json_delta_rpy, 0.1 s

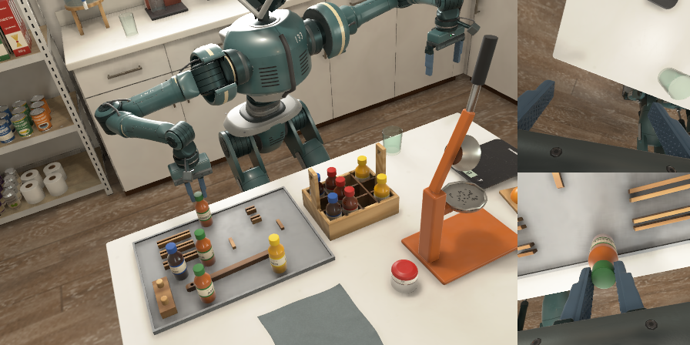R 245 -412 872, 0 0 -100, -16 -99 0, 25. L 345 443 999, 0 0 -100, 0 -100 0, 110. Base. Camera 1293 -668 1720, -73 32 -61, 50 85 -15

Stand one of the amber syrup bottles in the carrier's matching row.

{"right": {"position": {"x": 0.4, "y": 5.2, "z": 11.8}, "grip": 0.00}}
